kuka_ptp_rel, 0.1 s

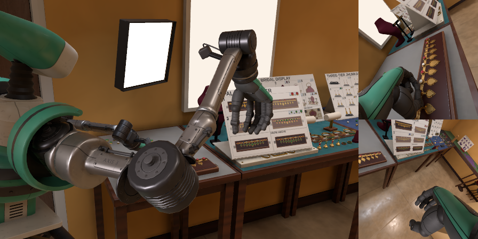R joints 126 85 -78 100 -88 102 -166, 418 -442 337, -19 0 -98, 98 0 -19, 36, tips 15 21 124, 21 72 125, 4 72 125, -12 73 122, -27 75 109. L joints 69 28 -78 113 24 -95 85, 493 17 30, 8 1 -100, -98 -16 -8, 0, tips 17 -41 105, 20 -52 107, 7 -44 74, -10 -40 66, -22 -39 59. Torso joints 220. Base. Camera -219 -862 600, 67 67 -31, 71 -70 2

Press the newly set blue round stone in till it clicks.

R: PTP_REL {A1 0.02, A2 0.10, A3 0.02, A4 0.10, A5 0.03, A6 0.02, A7 0.01}
R: GRIP(36.3)
L: PTP_REL {A1 -0.01, A2 0.07, A3 0.05, A4 0.15, A5 0.00, A6 -0.09, A7 -0.01}
L: GRIP(0.1)
L: SET_thumb({thumb_x 1.1, thumb_y -6.0, thumb_z -4.7})
L: SET_index({index_x 1.0, index_y 5.1, index_z -4.8})
L: SET_ring({ring_x 0.0, ring_y 0.0, ring_z -1.0})
